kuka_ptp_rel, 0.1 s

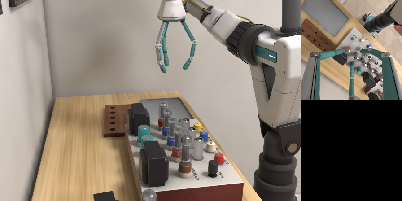R joints 136 43 -97 116 -55 98 156, 351 -107 284, -3 -3 -100, -13 99 -2, 65, tips 0 -39 199, 34 20 199, -34 20 199. Torso joints 268. Base. Camera 679 944 570, -23 -91 -34, -97 24 -1

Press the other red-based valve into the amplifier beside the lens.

PTP_REL {A1 0.92, A2 -0.21, A3 -0.38, A4 -0.19, A5 0.75, A6 -0.02, A7 -0.09}
GRIP(65.8)
